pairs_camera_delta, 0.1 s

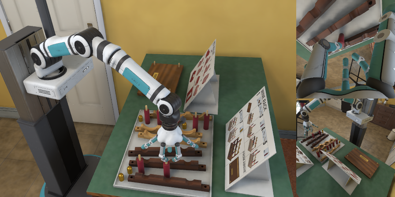R 90 232 1163, 5 84 54, -3 54 -84, 39, tips 0 -29 146, 111 -36 131, 15 22 147, -16 22 147, -111 -36 131. Base. Camera 1043, -7 -80 -60

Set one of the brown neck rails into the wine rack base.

position x=+9 y=+40 z=-6 rotation rx=-0.4 ry=+6.0 rz=+3.8 grip=-22 thumb thumb_x=+0 thumb_y=+14 thumb_z=-6 index index_x=-2 index_y=+0 index_z=+1 middle middle_x=-8 middle_y=-11 middle_z=-6 ring ring_x=+8 ring_y=-11 ring_z=-6 little little_x=+2 little_y=+0 little_z=+1
